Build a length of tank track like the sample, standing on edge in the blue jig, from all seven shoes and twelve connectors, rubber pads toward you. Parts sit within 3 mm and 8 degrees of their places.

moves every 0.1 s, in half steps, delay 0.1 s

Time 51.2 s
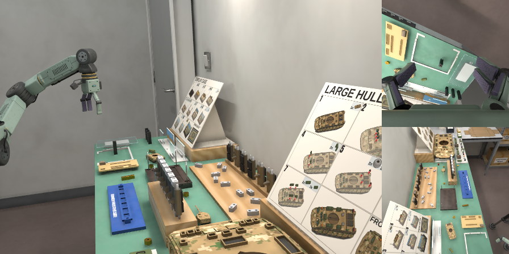C513 R390569645500600500439500579120e309547654

hold
R500494500
R500480500e500482500
R500464500e500464500
R500454500e500454500
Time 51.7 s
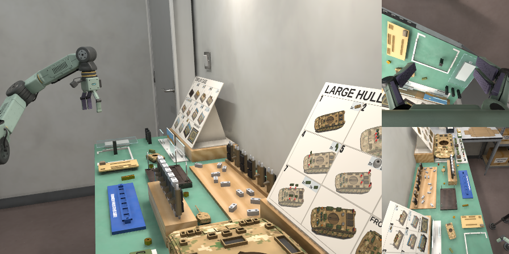C513 R390566645500600500439500579120e309545654

R500452500e502454498
R500454500e502458498
R500466500e500464500
R500484500e497476505
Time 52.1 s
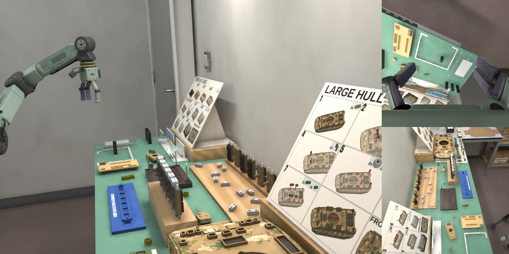C513 R390555645500600500439500579120e309533654

hold
hold
hold
hold
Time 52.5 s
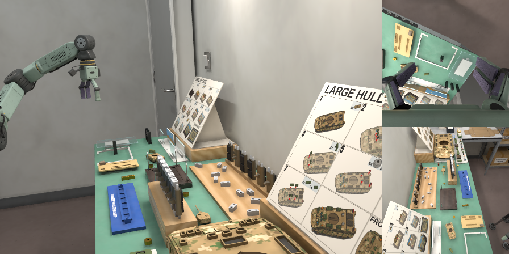C513 R390555645500600500439500579120e309532654

hold
B500498499
B501495497
B503490494
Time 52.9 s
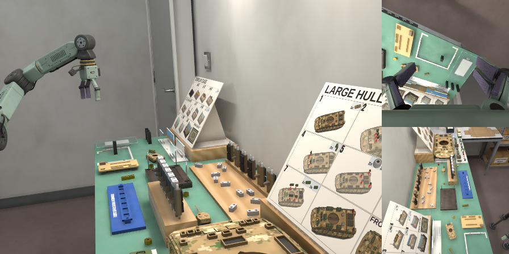C513 R390555645500600500439500579120e309532654

B504486491
B504482489
B505477487
B506474484
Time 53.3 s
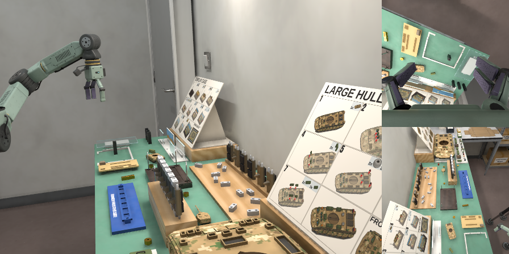C513 R401555635500600500442500581120e320532647

B507471482
B507467480
B508464479
B508462477
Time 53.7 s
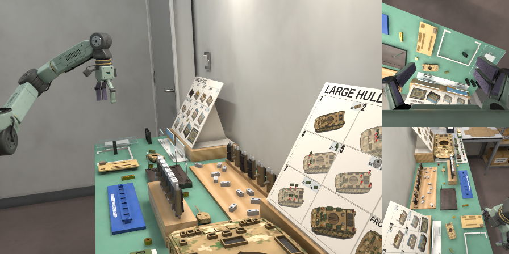C513 R417555617500600500447500585120e337532634

B509460475
B509458474
B509458474
B509457474
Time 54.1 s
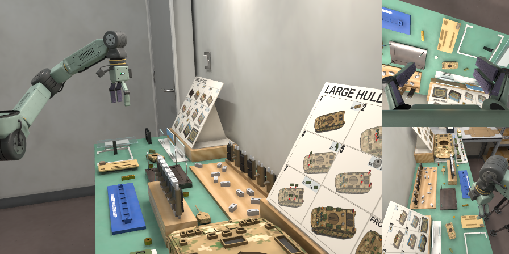C513 R437555593500600500453500588120e358532616

B510456474
B510457474
B509457474
B509458474
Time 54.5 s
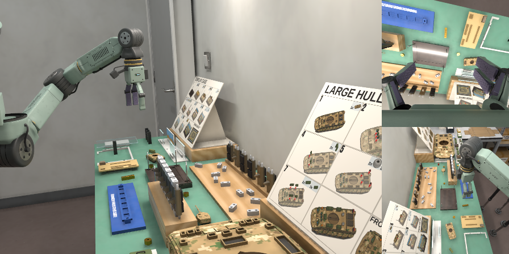C513 R455555566500600500461500592120e379532595

B509460476
B509462477
B508464478
B507467480
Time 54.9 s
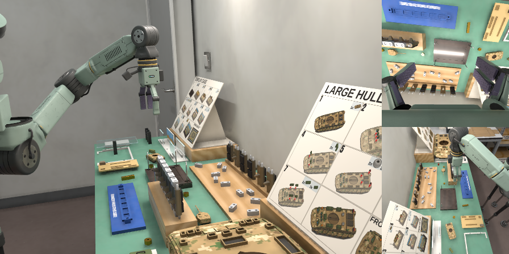C513 R470555541500600500467500595120e396532576

B507470482
B506473484
B505477486
B504482489
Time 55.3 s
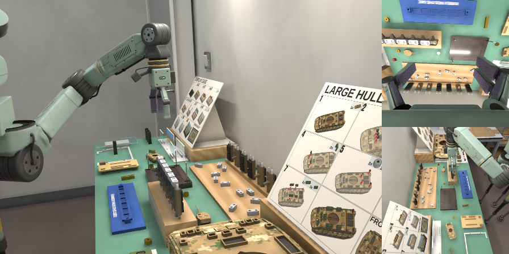C513 R478555524500600500472500596120e405532564

B504486491
B503490493
B501494496
hold
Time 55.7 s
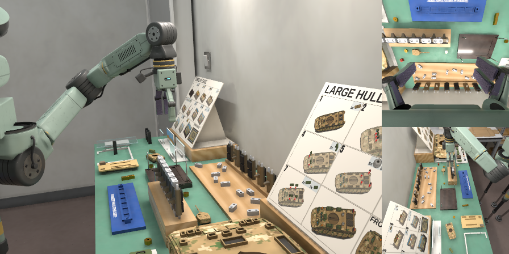C513 R482555515500600500474500597120e411532555

hold
hold
hold
hold
E505502
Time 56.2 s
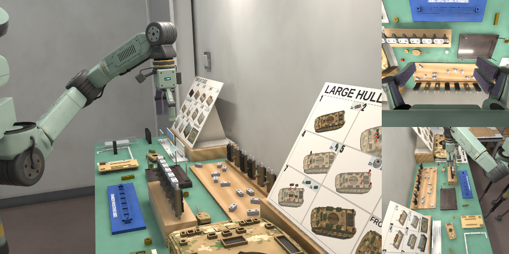C513 R482555515500600500474500597120e411532555

E525511
E557526
E591541
E616553
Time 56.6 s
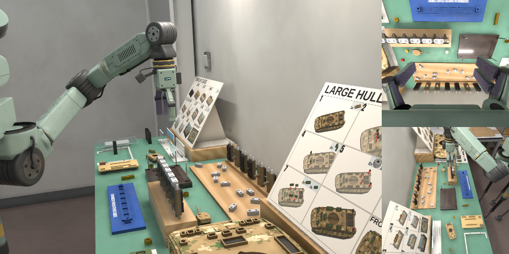C513 R482555515500600500474500597120e411532555

E626557
E620554
E598544
E563529
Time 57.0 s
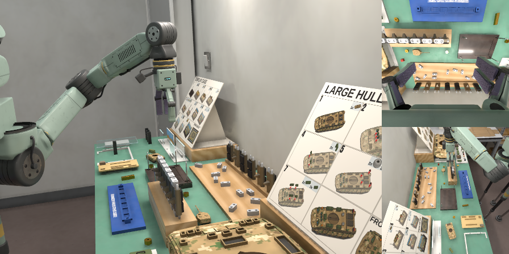C513 R482555515500600500474500597120e411532555

hold
hold
hold
hold
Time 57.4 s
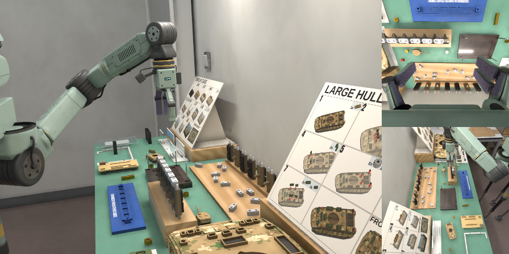C513 R482555515500600500474500597120e411532555

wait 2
R512512509500500500460
R526526519500496500460
R545544532500476500460
R559558544500454500460
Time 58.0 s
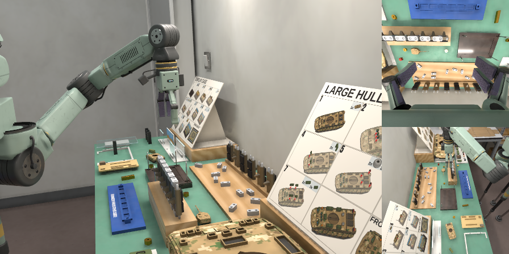C513 R486559518500600500471500596111e413535556

R567564551500434500460
R573566552501422498460
R573568552501416498460
R571570552501414498460
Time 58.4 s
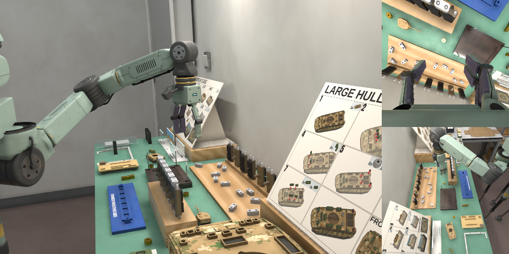C513 R499571528499600500434500575081e418537555

R566574548502414499460
R559580544502418499466
R545588532501436498500
R529588522501458498500
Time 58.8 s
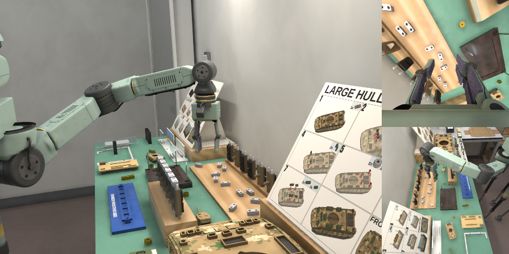C513 R514590539499600500401499515040e427545553

R516572510501480498500
R505552503
R501526502
hold
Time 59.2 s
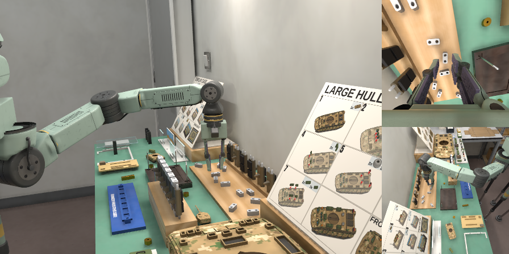C513 R517604542499600499400499502028e428551554

R500500500
hold
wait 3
R500514500
R500530500
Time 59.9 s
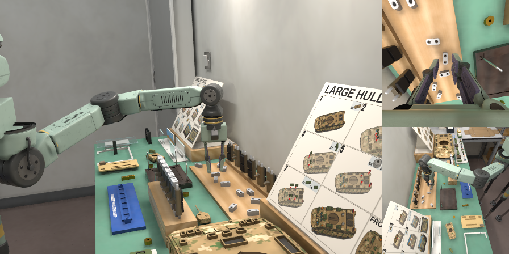C513 R517604542500600500400500502028e428551554

R500538500
R500536500500502500500
R500520500
R500506500
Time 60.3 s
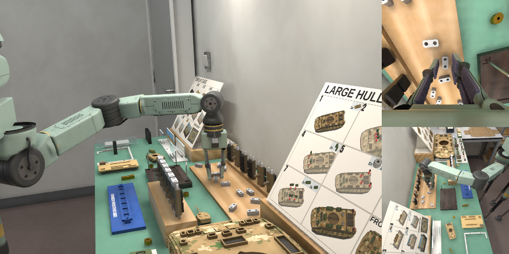C513 R517611542500600499400500502028e428554555

hold
R500500500500500500472
hold
hold
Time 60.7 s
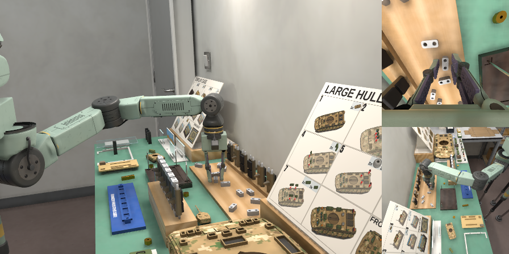C513 R517612542500600499400500502021e428555555

hold
hold
hold
hold
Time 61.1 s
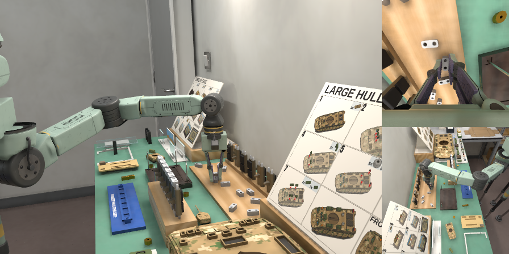C513 R517612542500600499400500502014e428555555

hold
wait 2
R500482500
R500460500
R501434498
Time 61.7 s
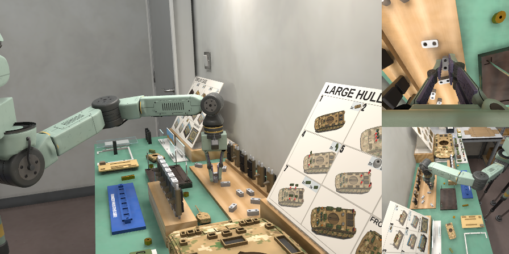C513 R517611542500600499400500502014e428554555

R499416498502498501500
R486404498502494501500
R468404498500492500500
R441420495500492500500
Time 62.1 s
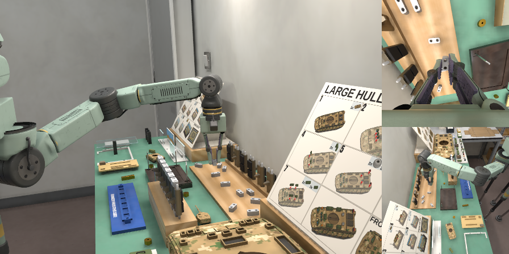C513 R515591541500600500400500499014e426543553

R422442490499492502500e431456517
R408460488499490502500
R400474488498490501500
R395488489498490501500
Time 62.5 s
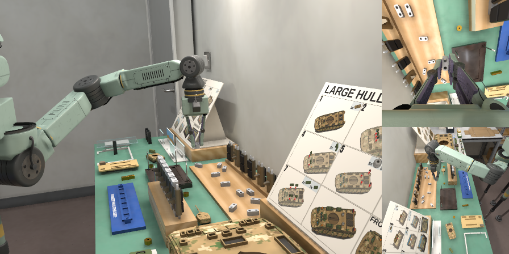C513 R501579539501600501400501494014e413536556

R395496489498490501500e415514534
R396500487499490504500e420524531
R396504487499490504500
R394510487499490502500
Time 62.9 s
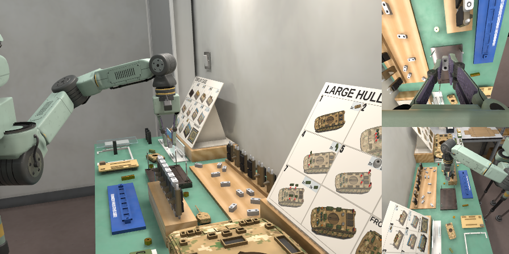C513 R475578536501600501401501485014e388537563

R396514487498490501500
R398524488498490501500
R400536488498490501500
R414556490498492501500
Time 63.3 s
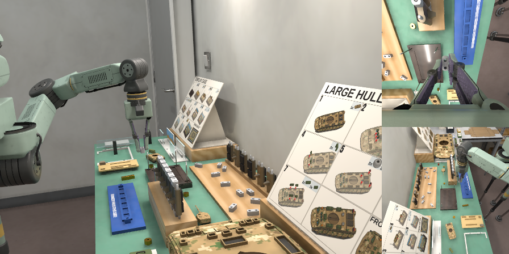C513 R455581534501600501402501479014e372539564

R432572493499494504500
R452582494e447522497
R470582494e460514496
R484566498e477518500
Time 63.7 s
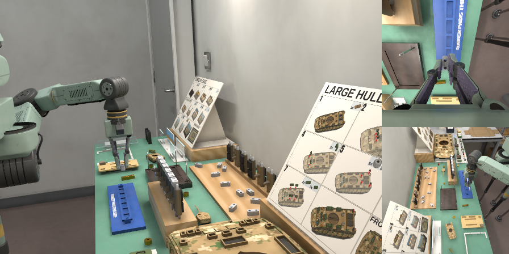C513 R440595532500600500403500474014e357546564

R494546500
R498522499
hold
R500500500
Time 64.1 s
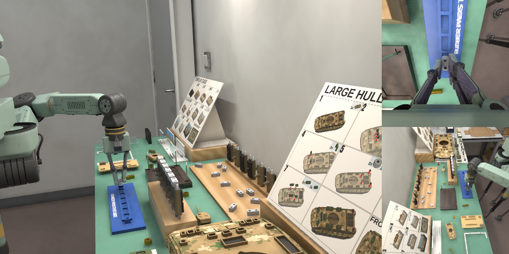C513 R438606531499600500403499474014e354549564

hold
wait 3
R502506501498500499500
R503514503
R501516502
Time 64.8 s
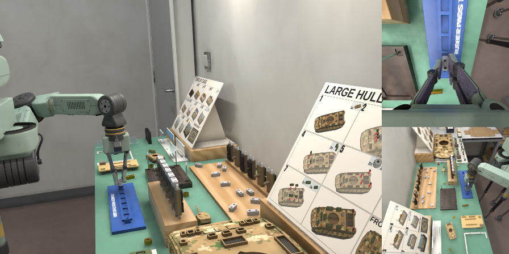C513 R438607532500600499403500475014e354550565

R500516500
R501516498
R500514500
R500514500
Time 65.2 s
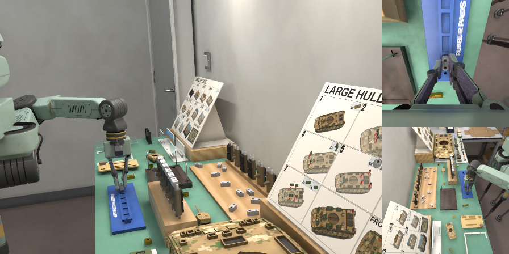C513 R438610532500600499403500475014e354552565

R500512500
R500508500
hold
hold
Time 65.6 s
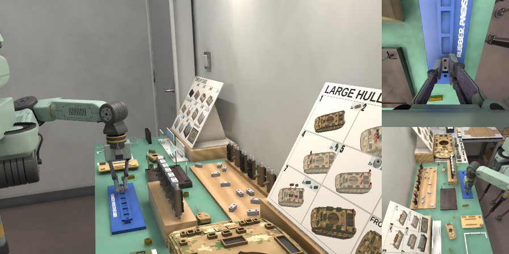C513 R438613532500600499403500475014e354553565

R500502500499500502510
R500502500499500502508
hold
hold
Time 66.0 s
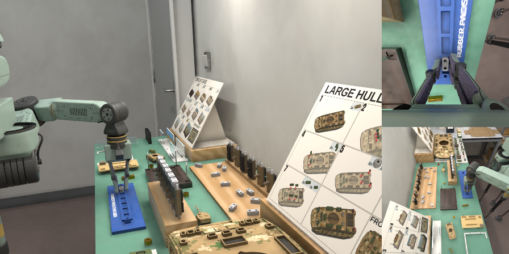C513 R438613532499600499403499475021e355552566

R500490500
R500472500
R500448500
R500424500500498500500
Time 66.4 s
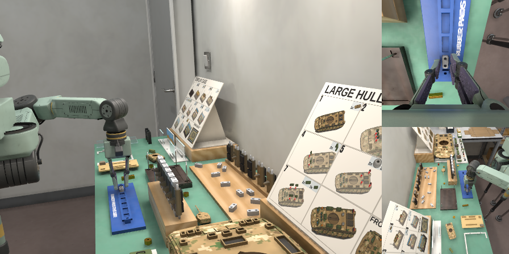C513 R438608532499600499403499475022e355551565

R512416509500492500500
R533424525500486500500
R557442542500482500506
R574462556500478500500
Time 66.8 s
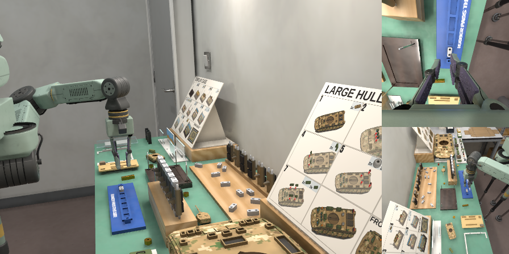C513 R443592535500600499405499467022e357544563

R583478563500476500500
R586486566500474500500e570480502
R588492566502474499500
R586496566502476499500
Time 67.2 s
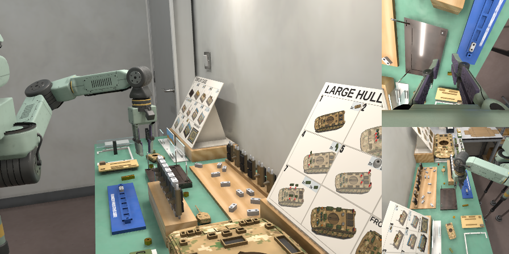C513 R463586551499600498414498449028e375538564

R588500568502476499500
R588502568502476499500
R586504566502476499500
R588506568502476499500
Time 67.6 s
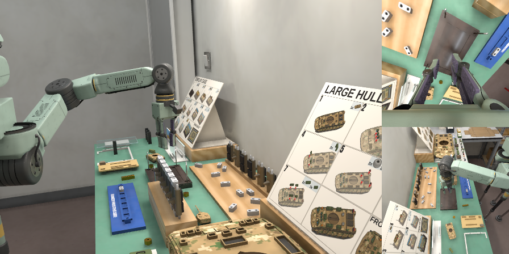C513 R479586564499600498423498436028e388539564

R588510566505476497500
R588514566505476497500
R576520557502482499500
R557530544502490499500
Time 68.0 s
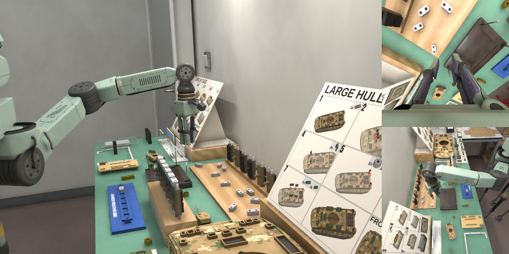C513 R499589579499600498436498423028e413544560

R532546527
R513564512502498499500
R503568503502498499500
R500558500
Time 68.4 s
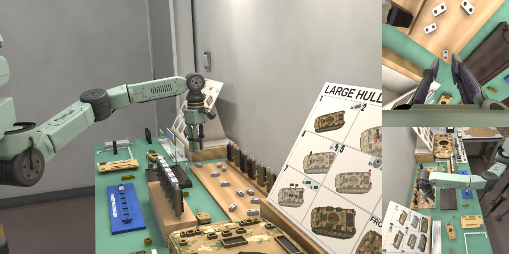C513 R504599583499600499438499422028e418548559

R500536500
R500516500
hold
hold
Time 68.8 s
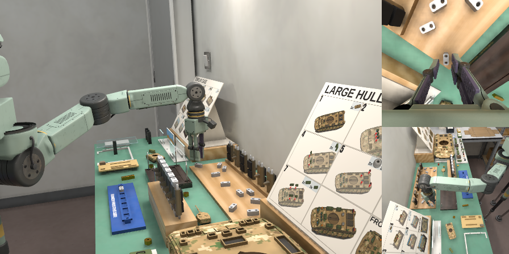C513 R504606583500600500438500421028e416552561

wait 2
R498512499500498500500
R499524498500496500500
R501530498
R500526500500498500500
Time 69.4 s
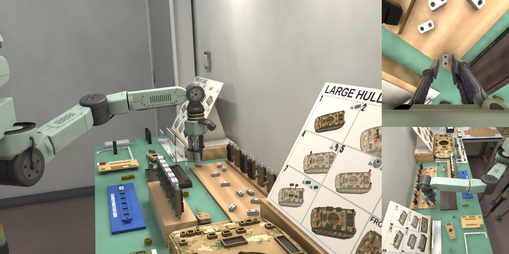C513 R503608582500600500439500421028e416553562

R500516500
hold
R500500500
R500500500500500500472
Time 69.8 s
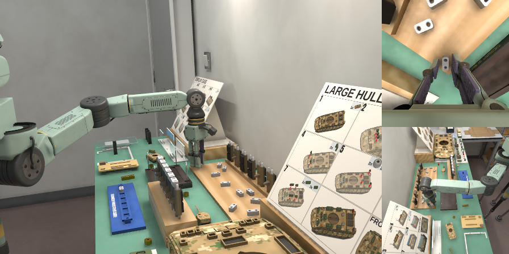C513 R504612582500600500440500420028e415555562

hold
hold
hold
hold
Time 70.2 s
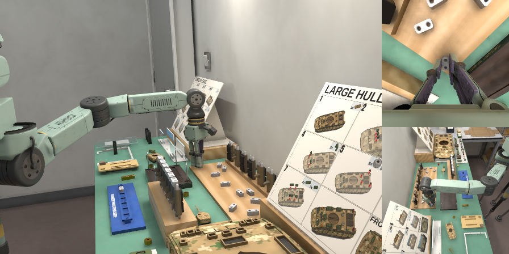C513 R504612582500600500440500420014e415555562

hold
hold
hold
hold
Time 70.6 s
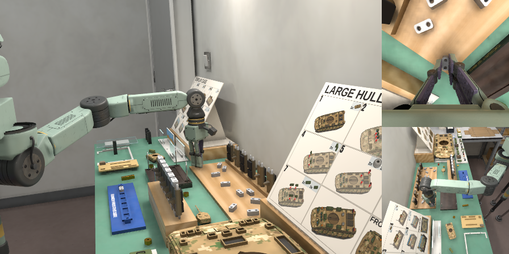C513 R504612582500600500440500420014e415555562

hold
R500480500
R500458500
R500432500500502500500
R497414497500504500500
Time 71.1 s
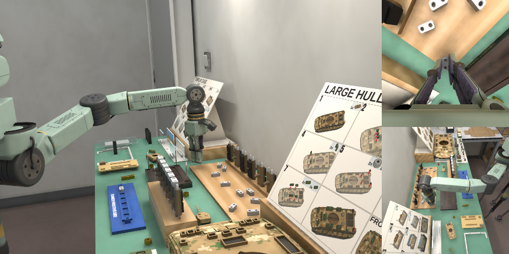C513 R503606582500600500440500420014e416553562

R484408483500510500500
R467410469500518500500
R447432451499522502500
R431456439499522502500
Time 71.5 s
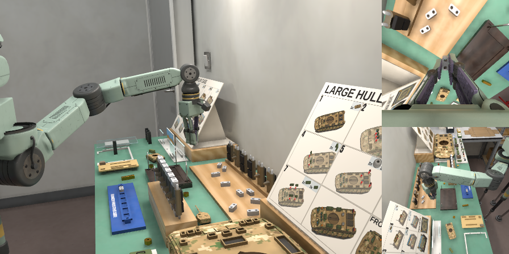C513 R499587577501600501432501427014e412543560

R423474430498522501500
R422484428498522501500
R422492426498524501500
R421498424498524501500e425484503
